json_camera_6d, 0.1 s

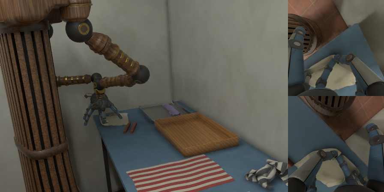R -288 178 2089, 5 93 36, -32 -32 89, 0, tips 0 -7 178, 125 0 172, 0 13 176, -129 0 171. L -324 142 2229, 8 96 26, -44 -20 87, 0, tips 0 7 177, 127 0 172, 0 -13 177, -126 0 172. Base. Camera 725, -8 -96 -26
{"right": {"position": [-0.288, 0.178, 2.089], "rotation": [-0.946, 0.155, -0.285, -0.322, -0.323, 0.890], "gripper": 0.000, "thumb": [0.000, -0.007, 0.178], "index": [0.125, 0.000, 0.172], "middle": [0.000, 0.013, 0.176], "ring": [-0.129, 0.000, 0.171]}, "left": {"position": [-0.324, 0.142, 2.229], "rotation": [-0.893, 0.188, -0.409, -0.443, -0.202, 0.874], "gripper": 0.000, "thumb": [0.000, 0.007, 0.177], "index": [0.127, 0.000, 0.172], "middle": [0.000, -0.013, 0.177], "ring": [-0.126, 0.000, 0.172]}, "base": [0.000, 0.000, 0.000]}

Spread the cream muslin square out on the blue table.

{"right": {"position": [-0.288, 0.178, 2.089], "rotation": [-0.946, 0.156, -0.285, -0.322, -0.323, 0.890], "gripper": 0.019, "thumb": [0.000, -0.020, 0.179], "index": [0.142, 0.000, 0.161], "middle": [0.000, 0.019, 0.179], "ring": [-0.142, 0.000, 0.161]}, "left": {"position": [-0.325, 0.142, 2.229], "rotation": [-0.893, 0.188, -0.409, -0.443, -0.202, 0.874], "gripper": 0.019, "thumb": [0.000, 0.019, 0.179], "index": [0.144, 0.000, 0.159], "middle": [0.000, -0.019, 0.179], "ring": [-0.143, 0.000, 0.160]}, "base": [0.000, 0.000, 0.000]}
